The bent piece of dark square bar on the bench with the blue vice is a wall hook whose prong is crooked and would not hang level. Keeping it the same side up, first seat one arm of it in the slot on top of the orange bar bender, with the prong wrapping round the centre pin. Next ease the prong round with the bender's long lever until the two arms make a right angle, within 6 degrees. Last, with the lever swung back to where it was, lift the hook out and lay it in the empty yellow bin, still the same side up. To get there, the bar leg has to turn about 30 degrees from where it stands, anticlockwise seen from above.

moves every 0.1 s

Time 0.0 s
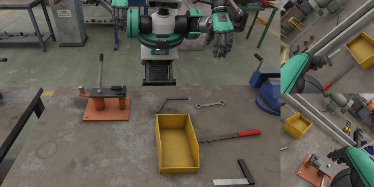C539 R480573476500600501502501400096t515488623i521606624m504606625r487607622l472604602e426553560 L575582425500600500499500600096t515512623i521394624m504394625r487393622l472396602e630577497

hold
R500499500 L500501500
Re501502500 L500504500e498510495
R500499501e502506499 L500507499e497519491
Re502509498 L500511499e496523490
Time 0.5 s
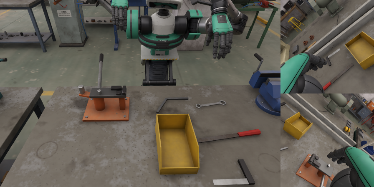C539 R480573476500600501502501400096t515488623i521606624m504606625r487607622l472604602e426554560 L575584425500600500499500600096t515512623i521394624m504394625r487393622l472396602e629581496

Re503510497 L500513499e497523491
Re504512497 L500515499e497525490
R500498501e505514496 L500517500e496528489
R500498501e506516495 L500519500501500500500e496530488
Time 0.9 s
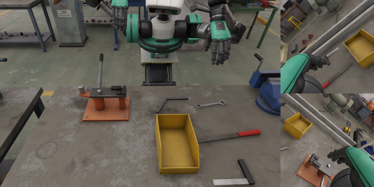C539 R480573476500600501502501400096t515488623i521606624m504606625r487607622l472604602e428560559 L575591424500600500499500600096t515512623i521394624m504394625r487393622l472396602e628592491

Re506517494 L500520500e497530488
R500499501e507517493 L500521500e497532488
Re507517493 L500520500e497532488
Re508517493 L500520500e496531488
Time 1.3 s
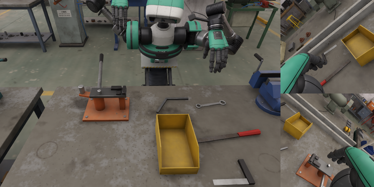C539 R480573476500600501501501400096t515488623i521606624m504606625r487607622l472604602e430567556 L575600424500600501499499600096t515512623i521394624m504394625r487393622l472396602e627606486

Re509517492 L500520501e496530488
Re509517492 L500518501e496530488
R501500500e508516492 L500517501e495527488
Re507513493 L500514501e497522490
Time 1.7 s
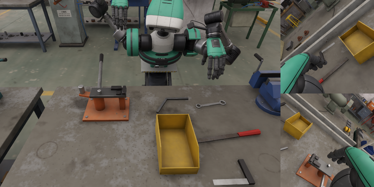C539 R480573476500600501501501400096t515488623i521606624m504606625r487607622l472604602e434574552 L575608424500600501499499600096t515512623i521394624m504394625r487393622l472396602e625619481

R500500501e506511494 L500512501e500516494
Re505509495 L500509502e502510497
R500501501e504508496 L500506502e503506498
R500501500e503505497 L500503501
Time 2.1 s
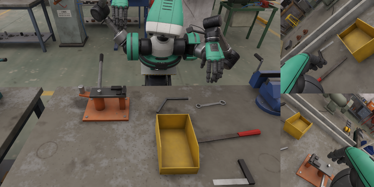C539 R480573476500600501501501400096t515488623i521606624m504606625r487607622l472604602e436578550 L575612425500600501499499600096t515512623i521394624m504394625r487393622l472396602e626624479

L500501501499500500500
hold
hold
hold
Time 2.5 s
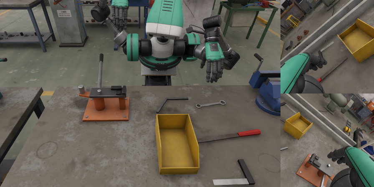C539 R480573476500600501501501400096t515488623i521606624m504606625r487607622l472604602e437579550 L575612425500600500499500600096t515512623i521394624m504394625r487393622l472396602e626624479

hold
hold
R500500500r500499500
Ri501500500m501500500r500480501l501492504
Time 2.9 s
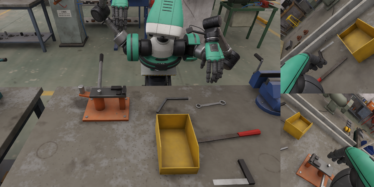C539 R480573476500600501501501400096t515488623i521606624m504606625r487606622l472604602e437579550 L575613425500600500499500600096t515512623i521394624m504394625r487393622l472396602e626624479

Ri502500500m502500500r501448487l503463506
Ri502500500r502438457l507439486
Rr502459447l506447460
Rl504474456
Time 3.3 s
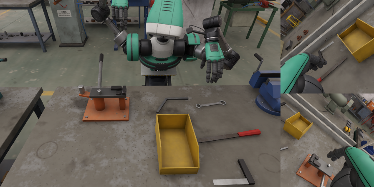C539 R480573476500600501501501400096t515488623i523605624m506606625r489544593l477551600e437579550 L575613425500600500499500600096t515512623i521394624m504394625r487393622l472396602e626625479

Rr501499488
Rr500500498l500501489
R501501500500501500500t500502501i500494501m500497500r500500497l500501495 L502500500
R505506497500505500500t500508501i500489501m500492500 L511498501e511496507
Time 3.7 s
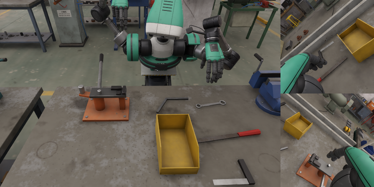C539 R480573476500600501501501400096t515488623i523604625m506606625r490540569l478539561e437579550 L575613425500600500499500600096t515512623i521394624m504394625r487393622l472396602e626625479

R509513495500509500500t500511501i501486501m500488500e502499498 L523496501e520492513
R515519493500514500500t500512501i501488500m500488500e502498495 L537493501e528488521
R517522491500517500500t500512500i500489500m500488500l501500500e506494496 L544492501e531486527
R518524490500518500500t500512500i500489500m501488500e509492493 L545492502e529487528
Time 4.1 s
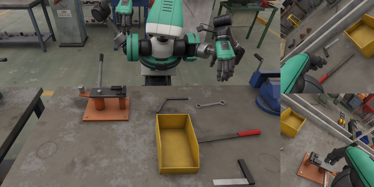C539 R485581473500600501482501402071t515502625i524587626m506591625r490540567l478539560e438577548 L589610425500600500499500600096t515512623i521394624m504394625r487393622l472396602e637620488

R519525490500519500500t500512500i500488500m501488500e508493487 L542493502e522493523
R518526490500519500500t500512500i500488500m500488500e508494482 L533494501e514498515
R518525489500519500500t500511500i500489500m500488500e509494480 L523496500
R518525490500518500500t500509500i500494500m500490500e511493477 L512498500
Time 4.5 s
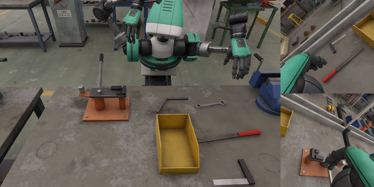C539 R493592469500600501455501411041t515517625i524572626m506575625r490540567l479539560e442574541 L603608425500600500499500600096t515512623i521394624m504394625r487393622l472396602e644618495

R518525490500518499500t500508500i500497500m500495500e515492479
R518525491500519499500t500503500m500497500e514495474
R518524491500519500500i500498500r500500499e510502457
R518524489500518500500t500506499i499496499m500495499r500500498l500500499e506512439
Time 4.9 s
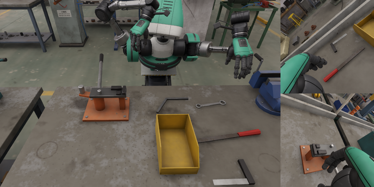C539 R501602465500600501432501426031t515523625i524569626m506569625r490540567l479539560e448573528 L604607425500600500499500600096t515512623i521394624m504394625r487393622l472396602e645618495

R514522490500516499500t500501500i500500499m500499500r500500499l500499500e503518442 L500500499
R507513495500509499500i500501500m500501500l500499500e502514466
Rr500500501l500500501
R500499502
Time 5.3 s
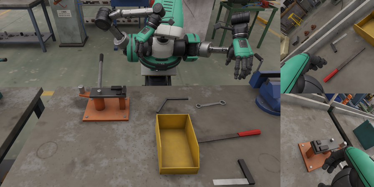C539 R505608462501600500422501437029t515525624i524568625m506569625r490540566l479538560e448578512 L604608425500600500499500600096t515512623i521394624m504394625r487393622l472396602e645618495

hold
hold
hold
hold
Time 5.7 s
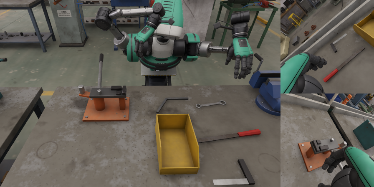C539 R505608462501600500423501437029t515524625i524569625m506569625r490540566l478539560e448578513 L604608425500600500499500600096t515512623i521394624m504394625r487393622l472396602e645618495

L500500500
hold
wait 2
R500497501 L500496501
R500489503499500500500e500491502 L500488503e494497496
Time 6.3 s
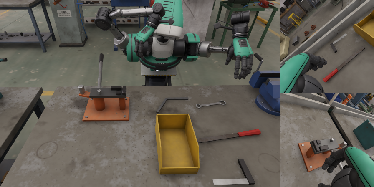C539 R505608462501600501423501437029t515524625i524569625m506569625r490540566l478539560e448578513 L605607425500600500499500600096t515512623i521394624m504394625r487393622l472396602e644618495

R500480504e499481504 L500479504499500500500e491492494
R499474503e500475504 L499473503e489485496
R499473502e501477502 L500472502e487482496
R500477500500500500500e501479501 L500477500e490482498
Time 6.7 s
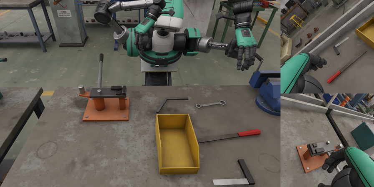C539 R504597464501600499423500437029t515524625i524569625m506569625r490540566l478539560e449569514 L605596426500600499499501600096t515512623i521394624m504394625r487393622l472396602e640612493

R500480499e500481501 L500481498e492483500
R500482499e499482500 L500482498e492484501
R499482499e499482500 L500482499e492484501
R499481501e499480502 L500483499e492485500
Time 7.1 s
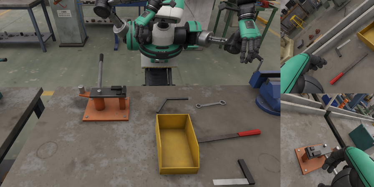C539 R504589463501600499423500437029t515524625i524569625m506569625r490540566l478539560e449560515 L605588426500600499499501600096t515512623i521394624m504394625r487393622l472396602e636605493

R500482503499500499500e498479505 L499489498501500500500e492489500
R500489503e498485505 L500497498e493497499
R500497501e499495502 Le496502498
hold
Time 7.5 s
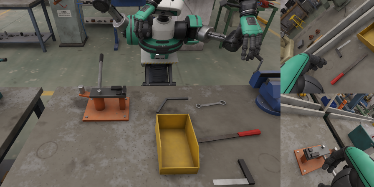C539 R504584464502600499423500437029t515524625i524569625m506569625r490540566l478539560e448554516 L605585425499600500499500600096t515512623i521394624m504394625r487393622l472396602e633603493

L500499498
hold
hold
R499498502
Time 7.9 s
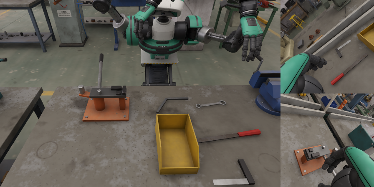C539 R504584463502600499423500437029t515524625i524569625m506569625r490540566l478539560e448555516 L605585425500600500499500600096t515512623i521394624m504394625r487393622l472396602e633603492

R497498501
R494497500500501498500
R491495499499502496500
R487492499499503495500e490500511
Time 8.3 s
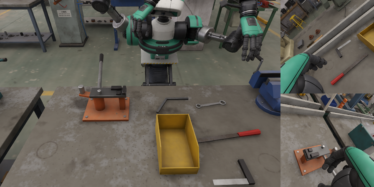C539 R503583464503600498422502437029t515524625i524569625m506569625r490540566l478539560e446555517 L605585425500600500499500600096t515512623i521394624m504394625r487393622l472396602e633603492

R484491500499504494500e488499515
R481490501499504492500e485501516
R478489501499504490500e482504517
R475488500498504488500e480506519
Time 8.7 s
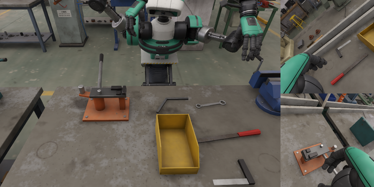C539 R495579463516599496419511442029t515524625i524569625m506569625r490540566l478539560e440556524 L605585425500600500499500600096t515512623i521394624m504394625r487393622l472396602e633603492

R473487501498505487500e478508521
R471486503498505485500e477511522
R469486504497504483500e475515524
R468487504496503481500e474519525
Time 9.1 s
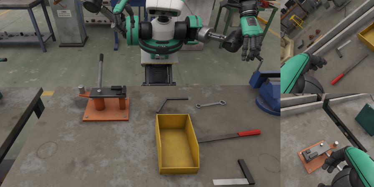C539 R483573464537592491419527447029t515524625i524569625m506569625r490540566l478539560e430561534 L605585425499600500499500600096t515512623i521394624m504394625r487393622l472396602e633603492

R467487505496502479500e474523525
R466488507496502478500e475527524
R466491508495501478500e476531523
R467495509495500480500e478533520
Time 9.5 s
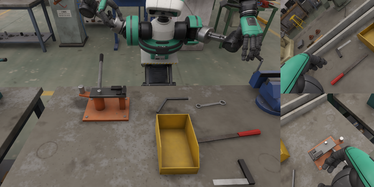C539 R470568466564575483430548447029t515524625i524569625m506569625r490540566l478539560e419572544 L605585425500600500499500600096t515512623i521394624m504394625r487393622l472396602e633603492

R468499509495500483500e481534516
R471503509496499486500e484534512
R477507508497497488500e487534508
R483509506497494488500e489535503
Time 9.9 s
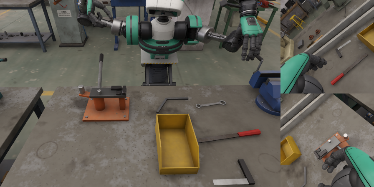C539 R458568470580557481444559442029t515524625i524569625m506569625r490540566l478539560e412587550 L604585425500600500499500600096t515512623i521394624m504394625r487393622l472396602e633603492

R489511504496492488500e491537498
R496511502496491488500e493538492
R504510499496488489500
R512509496496486489500e499532478
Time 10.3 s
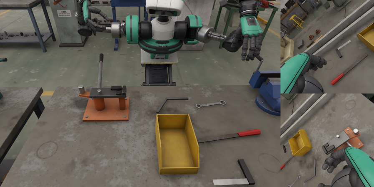C539 R457572471591540490464563431029t515524625i524569625m506569625r490540566l478539560e409603546 L604585425500600500499500600096t515512623i521394624m504394625r487393622l472396602e633603493

R520509494497485490500e502531473
R529507493497484492500e506525467
R536505492498482493500e510519461
R544502491499481495500
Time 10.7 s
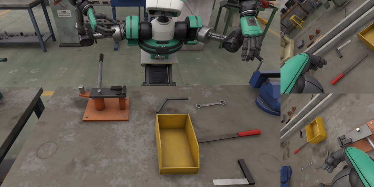C539 R469575469595528511490563423029t515524625i524569625m506569625r490540566l478539560e411614532 L604585425500600500499500600096t515512623i521394624m504394625r487393622l472396602e633603492

R550504490502482497500
R553507488507485499500e519500458
R553511486512488502500e521493461
R554514487514490505500e523489463
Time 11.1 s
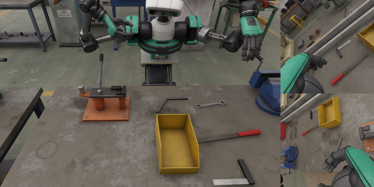C539 R488577466591525533508568428029t515524625i524569625m506569625r490540566l478539560e419615513 L605585425500600500499500600096t515512623i521394624m504394625r487393622l472396602e633603492

R556516490514492508500e525485465
R557518494512493511500e526480468
R555519497511495514500e527476472
R553521500509497517500e528474475
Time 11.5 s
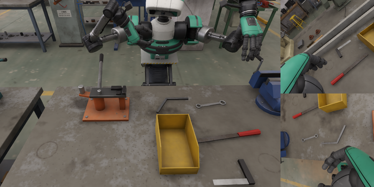C539 R515586462581530551504584445029t515524625i524569625m506569625r490540566l478539560e431607499 L605585425500600500499500600096t515512623i521394624m504394625r487393622l472396602e633603492

R549523502507498519500e529470479
R544526502506500521500e530467483
R537525502504502522500e530467487
R530527502502503523500e530467491 Le500501500
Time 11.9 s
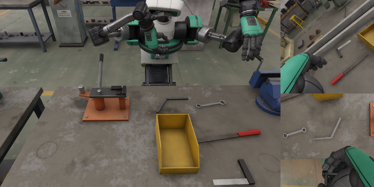C539 R533597463568547556479586453029t515524625i524569625m506569625r490540566l478539560e444593491 L605585425500600500499500600096t515512623i521394624m504394625r487393622l472396602e633603492

R524527500500505523500e529465496
R517526497497506523500e528467499
R510524494496508523500e528468502
R504520492495509522500e528469504
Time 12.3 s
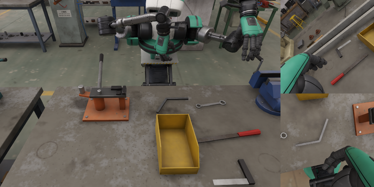C539 R540609462552569550447572455029t515524625i524569625m506569625r490540566l478539560e456579490 L605585425500600500499500600096t515512623i521394624m504394625r487393622l472396602e633603492

R498518490493510521500e525471507
R493514488492510520500e522473510
R489509486491511519500e522475511
R486506486491511518500e522477512
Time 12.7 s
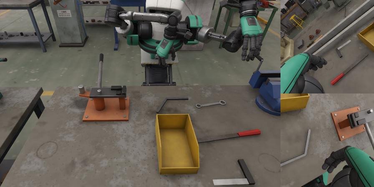C539 R537616456535587535422548459029t515524625i524569625m506569625r490540566l478539560e467567493 L605585425500600500499500600096t515512623i521394624m504394625r487393622l472396602e633603492

R484502485491511516500e520478513
R483498485491510515500e518481513
R482495487490510514500e517483512
R483494488491509512500e515486512
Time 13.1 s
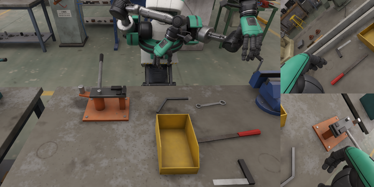C539 R529617449518597518408523467029t515524625i524568625m506569625r490540566l478539560e475559498 L605585425500600500499500600096t515512623i521394624m504394625r487393622l472396602e633603492

R484492489491508510500e513487512
R485492490492508509500e511490510
R486491492493507508500e510491509
R488491494494505506500e508492508
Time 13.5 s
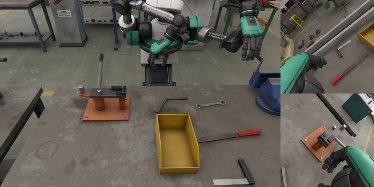C539 R522613444506600506403507477029t515524625i524568625m506569625r490540566l478539560e479554503 L605585425500600500499500600096t515512623i521394624m504394625r487393622l472396602e633603492

R491493495495504505500e506495506
R493495496497503503500e505497504
R496497498498502502500
R499498500499501501500
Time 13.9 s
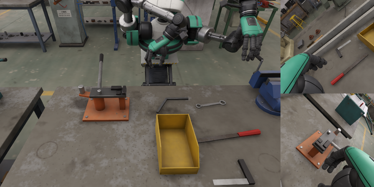C539 R519611442501600500402501481029t515524625i524568625m506569625r490540566l478539560e481553505 L605585425500600500499500600096t515512623i521394624m504394625r487393622l472396602e633603492

hold
hold
R504510500500505500500e503507491
R509521501500510500500e506514483
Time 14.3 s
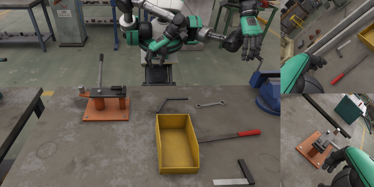C539 R519612442500600500401500484029t515524625i524568625m506569625r490540566l478539560e482554504 L604585425500600500499500600096t515512623i521394624m504394625r487393622l472396602e633603492

R513532501500514500500
R515537500500517500500
R517540501500519500500
R517539502500519500500e516530478
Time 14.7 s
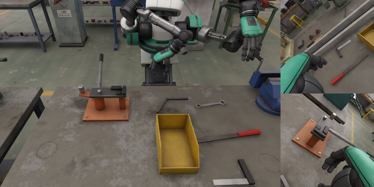C539 R525628442500600500400500508029t515524625i524568625m506569625r490540566l478539560e489562496 L605585425500600500499500600096t515512623i521394624m504394625r487393622l472396602e633603492

R517539502500518500500e510537475
R516540501500518499500e509540476
R516539501500518499500e510540480
R515537501500517500500e510541483
